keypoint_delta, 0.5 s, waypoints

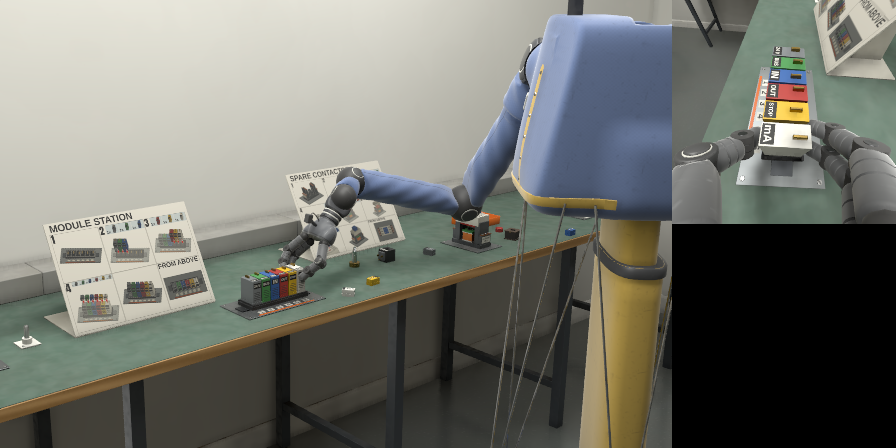R -107 779 2432, -51 74 -44, -66 -1 75, 51, tips 0 -36 176, 15 37 177, -15 37 178. Base. Camera 853, 0 25 97, 100 -1 0

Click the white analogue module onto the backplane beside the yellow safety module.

R501522498492501512511501490t500544480i500464488m500464488 B500500500
